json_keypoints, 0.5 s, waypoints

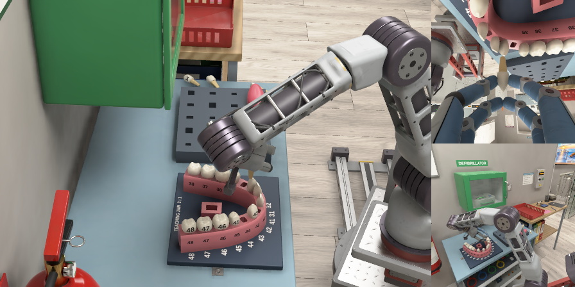R 566 -346 166, -76 -4 -65, 5 -100 1, 11, tips 18 -13 146, 18 14 146, -18 6 144, -18 -7 144. Base. Camera 1702 52 1100, -73 -31 -60, -41 91 3
{"arm": {"points": [657.8, -341.1, 243.9, 565.6, -330.7, 166.2, 567.1, -361.9, 166.5], "thumb": [18.2, -13.3, 146.1], "index": [18.4, 13.9, 146.4], "middle": [-18.4, 6.2, 144.3], "ring": [-18.4, -7.3, 144.1]}, "base": [0.0, 0.0, 0.000]}

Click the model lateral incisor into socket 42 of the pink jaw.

{"arm": {"points": [697.7, -321.0, 199.1, 604.2, -303.7, 125.2, 602.8, -323.7, 125.0], "thumb": [18.2, -7.8, 144.2], "index": [18.4, 6.7, 144.2], "middle": [-18.4, 3.7, 143.3], "ring": [-18.4, -4.7, 143.1]}, "base": [-0.5, -0.2, 0.000]}
